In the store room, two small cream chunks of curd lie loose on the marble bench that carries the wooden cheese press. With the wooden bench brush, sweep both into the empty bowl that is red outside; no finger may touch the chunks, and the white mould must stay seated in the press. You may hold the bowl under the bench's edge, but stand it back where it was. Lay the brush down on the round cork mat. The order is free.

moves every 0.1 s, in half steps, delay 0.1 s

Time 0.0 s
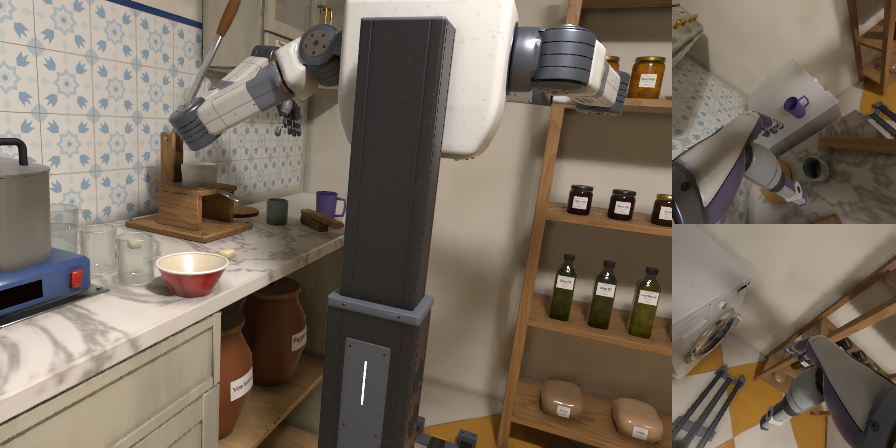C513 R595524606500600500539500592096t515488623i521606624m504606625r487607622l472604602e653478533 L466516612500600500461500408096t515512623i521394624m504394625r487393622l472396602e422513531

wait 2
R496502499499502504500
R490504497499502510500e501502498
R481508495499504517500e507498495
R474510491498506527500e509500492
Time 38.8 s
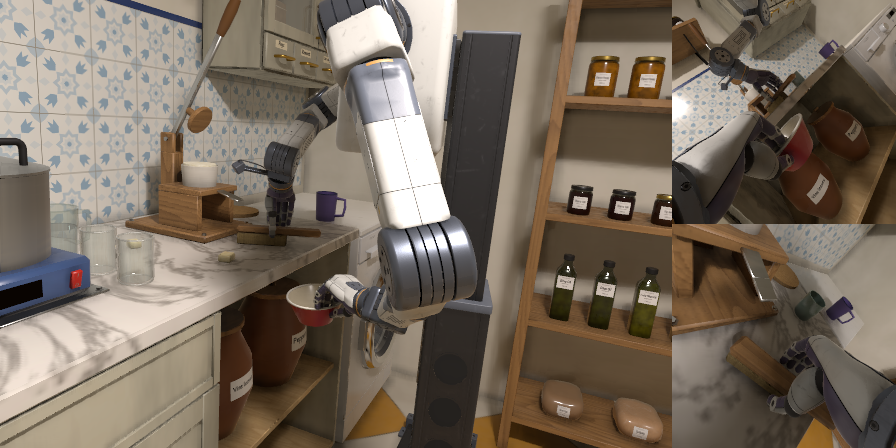C513 R465578556500600500487500599050t515514625i521579626m504579626r487579621l473582609e492497602 L508605492458576550534564431000t515461624i521446625m504449625r487447621l473450608e531542380

Rt500504500i500495500m500494500r500495500l500496500
Rt500504500i500494500m500494500r500495500l500496500
Rt500504500i500494500m500494500r500495500l500496500 Li498524488r501504498l502501500
Rt500505500i500494500m500494500r500495500l500496500
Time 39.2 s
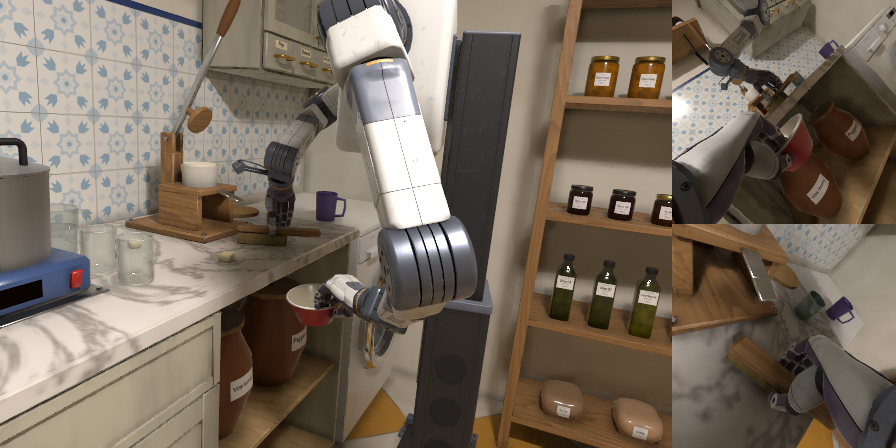C513 R465578556500600500487500599038t515519625i521572626m504571626r487573621l473576609e492497602 L508605492458576550534564431000t515461624i521446625m504449625r487447621l473450608e531542380

Rt500505500i500500499m500494500r500496500l500496500
Rt500501500i500498500m500499500r500494500l500495500
Rt501515496i500491498m500496498r500494500l500491500
Rt502530490i499482495m500492496l500493500
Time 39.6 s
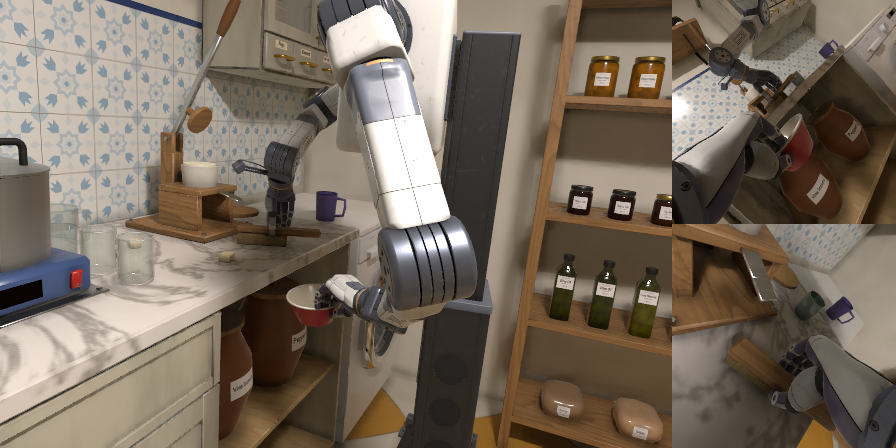C513 R465578556500600500487500599033t515521625i521570626m504568626r487567621l473571609e492497602 L508605492458576550534564431000t515461624i520446625m504449625r487447621l473450608e531542380

Rt504541484i499478493m500488495r501495499
Rt503539484r501494498
Rt503539484i500477492m500487495l500498500
hold
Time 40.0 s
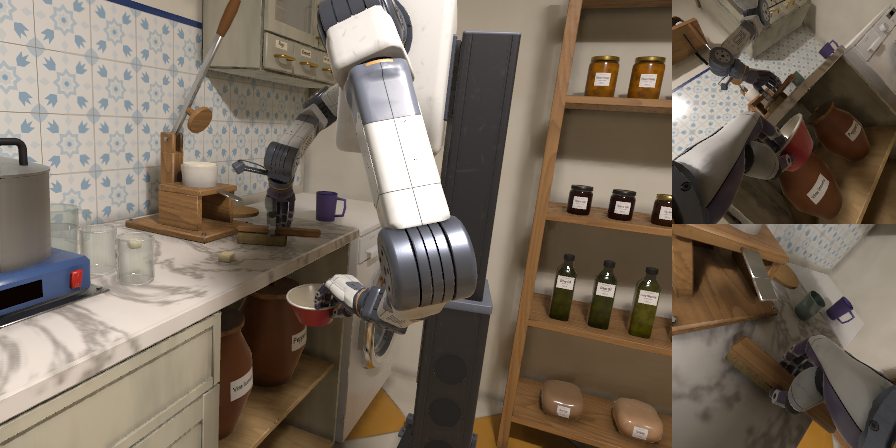C513 R465578556500600500487500599029t516524624i521569625m504568625r487565622l472565609e492497602 L508605492458576550534564431000t515461624i520446625m504449625r487447621l473450608e531542380

Ri499476492
hold
hold
L491502498
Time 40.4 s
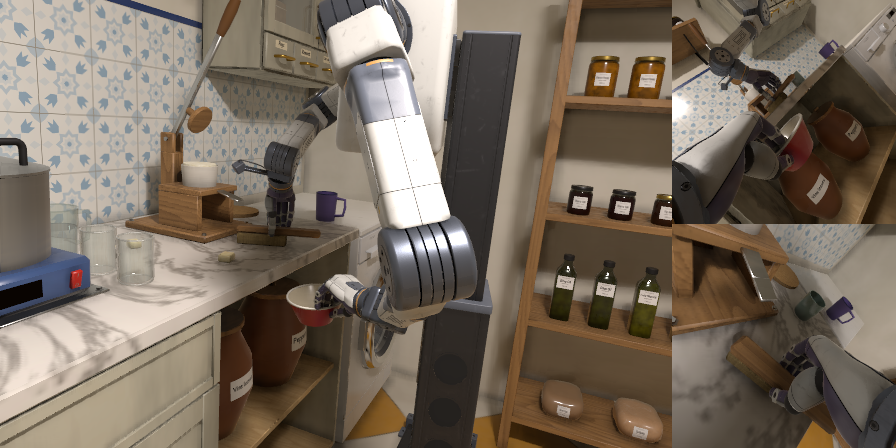C513 R465578556500600500487500599029t517524624i520569625m504567625r487565621l472563609e492497602 L508605492458576550534564431000t515461624i520446625m504449625r487447621l473450608e531542380

R500496500 L485504496
R498488499e494488500 L485504490
R495478496500498500500 L493502486
R484468484500490500500t501539484 L503498487
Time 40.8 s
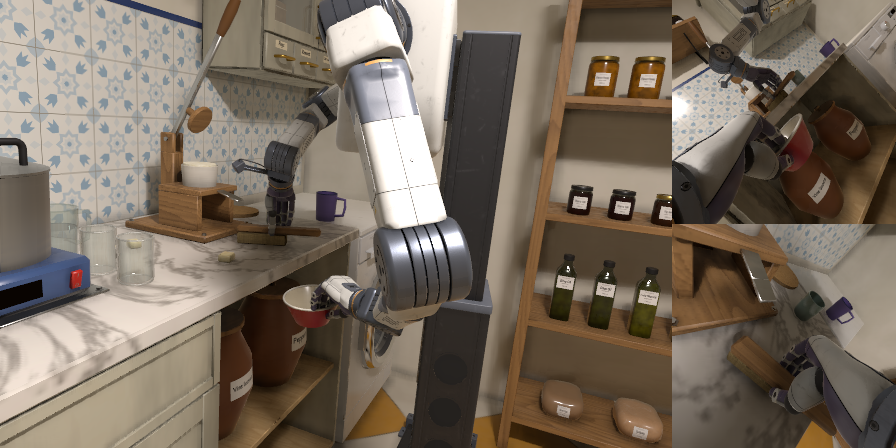C513 R465576556500600500487500599029t517524624i520569625m503567625r487565621l472563609e491495602 L505606491458576550534564431000t515461624i520446625m504449625r487447621l473450608e529542379

R470464470500482500500 L512496489
R450468453500474500500 L511496493
R434476442500468500500e444486461
R422484440500462500500e442482457
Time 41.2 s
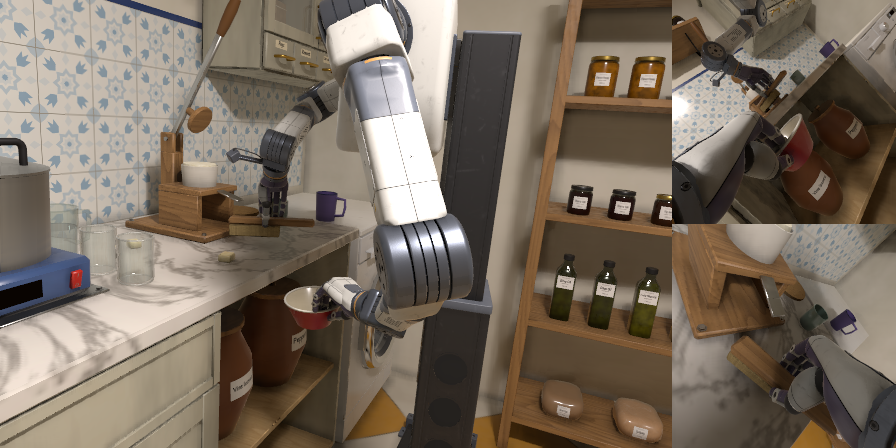C513 R455569547500600500470500595029t517524624i520569625m503567625r487565621l472563609e483492597 L507605489458576550534564431000t515461624i520446625m504449625r487447621l473450608e529541378

R418490442500460500500e448482459
R419494445500462500500e454486459
R416494448500462500500t500538484e458482462 L502498501t496467483i499523488l503502499
R413494451500460500500e463480463
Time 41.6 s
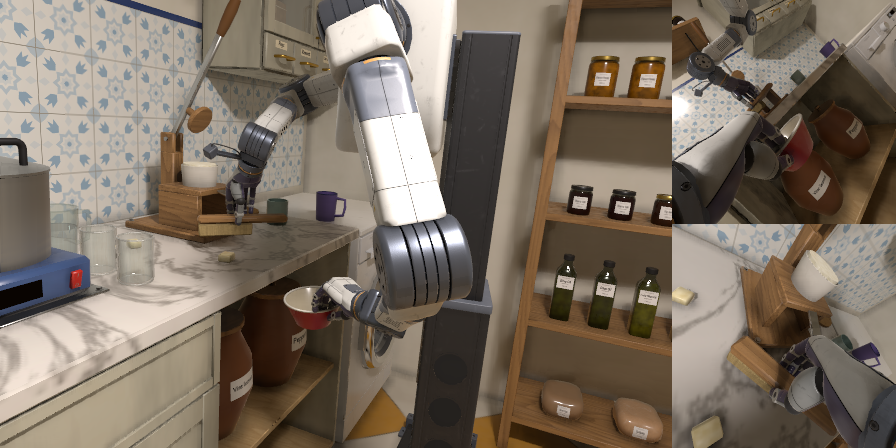C513 R438568535501600500444500583029t516524624i520569625m503567625r487565621l472563609e473489588 L507605489458576550534564431000t515461624i520446625m504449625r487447621l473450608e529541378

R409492453499460502500e467480465
R410492455499460502500e472480468
R410494458499460502500
R412496462500460500500
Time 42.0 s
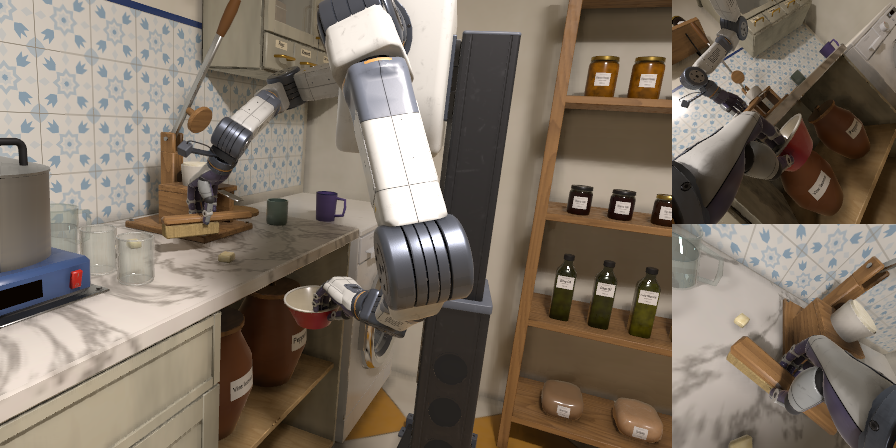C513 R421566527501600500425501566029t516524624i520569625m503567625r487565621l472563609e466485581 L507605489458576550534564431000t515461624i520446625m504449625r487447621l474450608e529541378

R412496468499462502500
R411494478499462502500e485488480
R412494489499460502500e489484485
R414494506499460502500t499539484m501488496e492486491 Lr501503499l501501499
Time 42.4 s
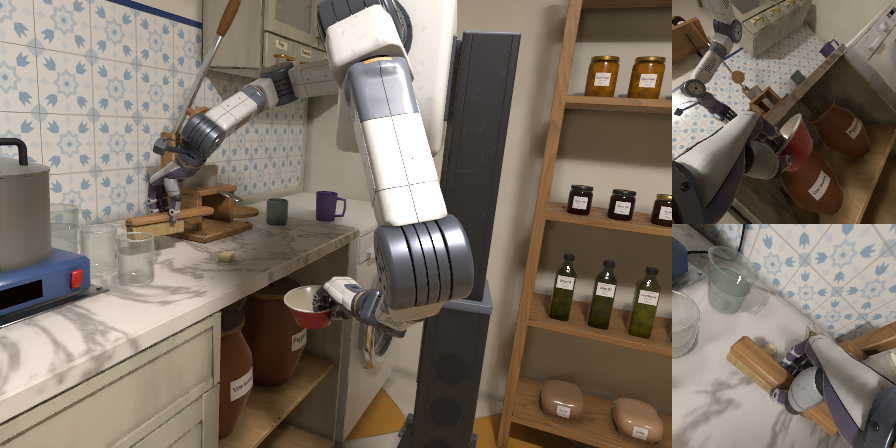C513 R402566521501600500409501542029t516524624i520569625m503567625r487565621l472563609e463482576 L507605489458576550534564431000t515461624i520446625m504449625r487447621l474450608e529541378

R417496521499462502500e497490497
R418504536499468502500e498500499
R418514541499472502500e495510491
R432520537499482502500e491514482
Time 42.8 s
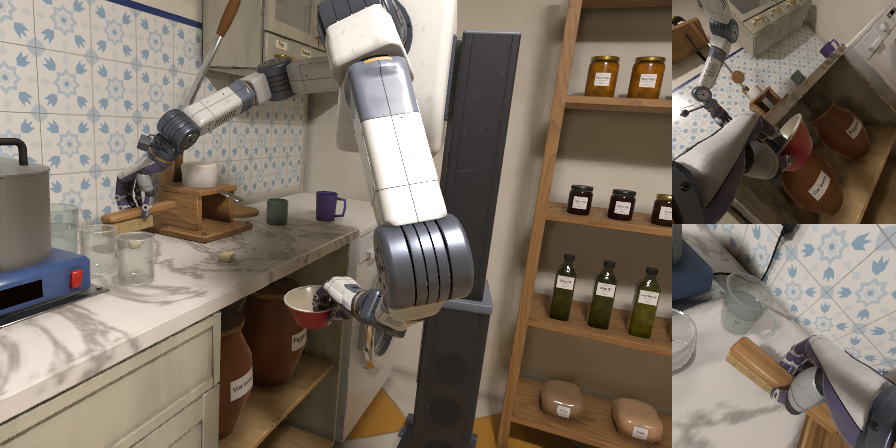C513 R385566525501600500401501517029t515524624i520569625m504567626r487566621l472564610e462482574 L507605489458576550534564431000t515461624i520446625m504449625r488447621l473450608e529542377

R447522529499492502500e493518481
R473518517
hold
R502498501502500501500
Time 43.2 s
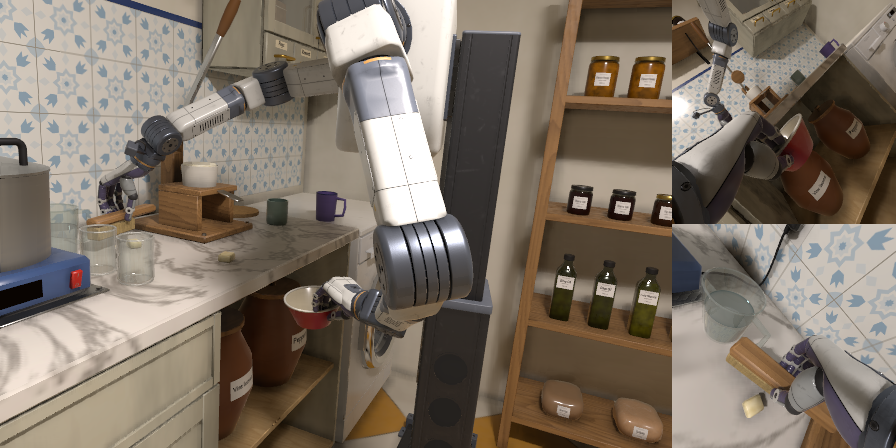C513 R375569530500600500401500511029t515524624i520569625m504567626r487566621l472564610e461484571 L507605489458576550534564431000t515461624i520446625m504449625r488447621l473450608e529541378

hold
R500500500
R496506502 L497500500496500502500
R495514503500498500500 L495500503492502504500l500501500
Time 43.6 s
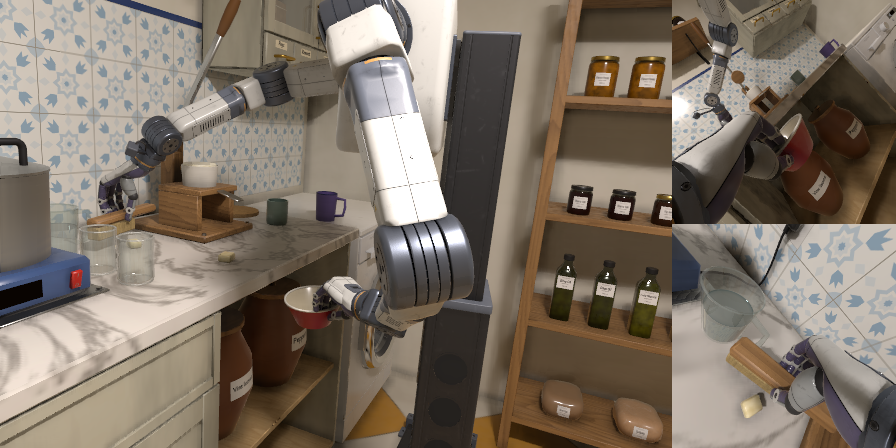C513 R375569530500600501401500511029t515524624i520569625m504567626r487566621l472564610e461485571 L507605489458576550534564431000t515461624i520446625m504449625r488447621l473450608e530541378

R496520505 L488500508489500507500
R496524505 L478498510489500507500
R497524503 L467496514491500505500
R500522500 L457494516495500503500
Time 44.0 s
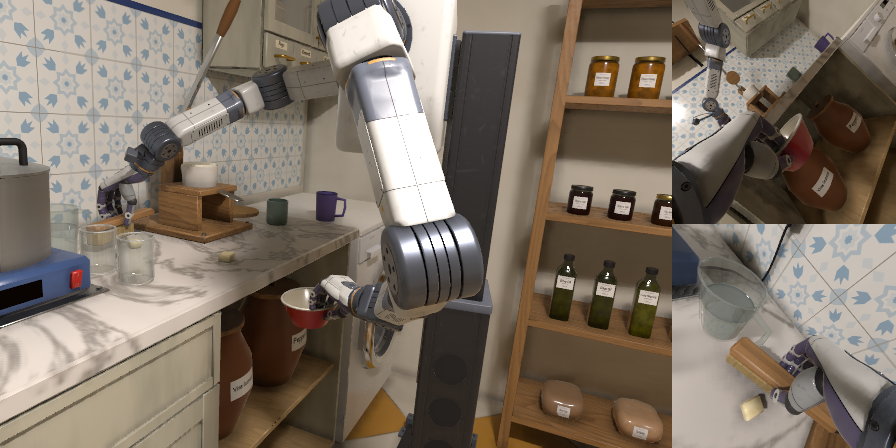C513 R374574531500600501400500510029t515524624i520569625m504567626r487566621l472564610e460488570 L503605491455578544531560426000t515461624i520446625m504449625r488447621l473451608e533541380

R506516500 L455492520
R511508499t500538484l500498499 L456492518499500502500
R523504498 L468494513
R534500494 L479496509e505504509
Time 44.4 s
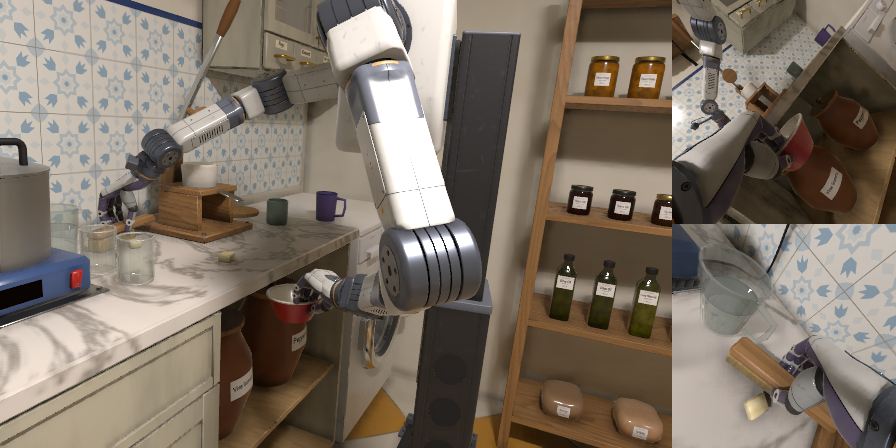C513 R376577531500600501400500510029t515523624i520569625m504567626r487566621l472563609e461489571 L494604494454578542531558425000t515461624i520446625m504449625r488447621l473451608e532543382

R546498489
R554498488e516490531 L499498502
R561500486e515490528
R567500486e520494532
